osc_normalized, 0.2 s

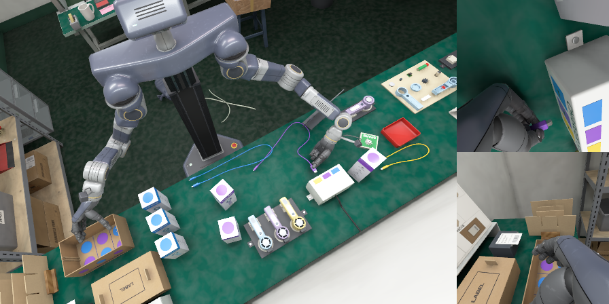R 427 -518 247, 71 -2 -71, -3 -100 0, 93, tips 15 -7 124, 21 101 125, 3 100 125, -13 101 122, -27 98 106. L 489 398 42, 39 -90 -18, 7 -17 98, 0, tips 16 -36 124, 16 -55 126, 5 -39 107, -10 -41 57, -22 -41 51. Base. Camera 766 -14 1111, -44 7 -90, 39 91 -12

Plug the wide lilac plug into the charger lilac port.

[0.000, 0.000, 0.000, 0.000, 0.000, 0.000, -0.94, 0.000, 0.000, 0.000, 0.000, 0.000, 0.000, 0.000, 0.000, 0.000, 0.000, 0.000, 0.000, 0.000, 0.000, 0.000, 0.012, 0.034, -0.004, -0.093, -0.003, 0.072, 1.00, 0.000, 0.000, 0.000, 0.000, 0.000, 0.000, 0.000, 0.000, 0.000, 0.000, 0.000, 0.000, 0.000, 0.000, 0.000, 0.000, 0.000, 0.000]
